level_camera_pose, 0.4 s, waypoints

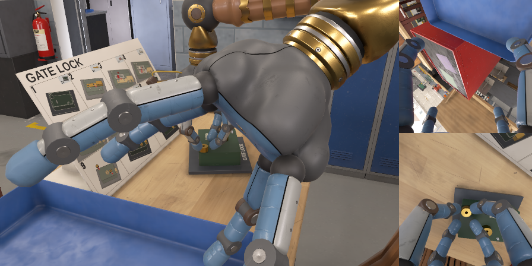R 5 346 708, 1 100 0, 60 0 80, 32, tips 0 -26 178, 26 0 178, 0 26 179, -25 -1 178. L -46 184 224, -72 64 -25, 53 75 40, 195, tips 0 110 179, 110 0 179, 0 -110 179, -110 0 179. Base. Camera 1274, -1 42 91, 100 2 0
R501586427501600500560500580032t500500500i500500500m500500500r500500500 L489546306428564475553575540195t500500500i500500500m500500500r500500500 B500500500

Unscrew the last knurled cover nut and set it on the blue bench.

R501586427500600500588500547032i499500500r501500500
